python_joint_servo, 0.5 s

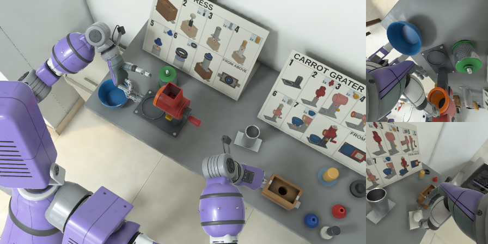R joints 75 89 -50 123 57 -94 110, 416 -440 136, 17 12 -98, 27 -96 -7, 42, tips 15 18 124, 24 75 125, 6 75 125, -10 40 66. L joints 75 24 -36 85 102 -97 155, 493 -8 158, -1 -100 -8, 49 -7 87, 88, tips 15 5 124, 24 -98 125, 6 -99 126, -10 -40 65. Torso joints 468. Base. Camera 85 -427 1369, 29 19 -94, 52 -85 -1
right.servo_j([1.311, 1.551, -0.873, 2.150, 0.991, -1.642, 1.924])
right.gripper.move(0.042)
right.move_thumb(0.015, 0.018, 0.124)
right.move_index(0.024, 0.075, 0.125)
right.move_middle(0.006, 0.075, 0.125)
right.move_ring(-0.010, 0.040, 0.066)
left.servo_j([1.302, 0.427, -0.625, 1.477, 1.777, -1.691, 2.711])
left.gripper.move(0.088)
left.move_thumb(0.015, 0.005, 0.124)
left.move_index(0.024, -0.098, 0.125)
left.move_middle(0.006, -0.099, 0.126)
left.move_ring(-0.010, -0.040, 0.065)
torso.move(0.468)
base.move(0.000, 0.000, 0.000)

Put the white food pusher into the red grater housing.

right.move_index(0.024, 0.076, 0.125)
right.move_middle(0.006, 0.076, 0.125)
right.move_ring(-0.010, 0.040, 0.067)
left.servo_j([1.335, 0.551, -0.661, 1.619, 1.604, -1.712, 2.537])
left.move_thumb(0.015, 0.004, 0.124)
left.move_middle(0.007, -0.099, 0.126)
left.move_ring(-0.010, -0.041, 0.066)
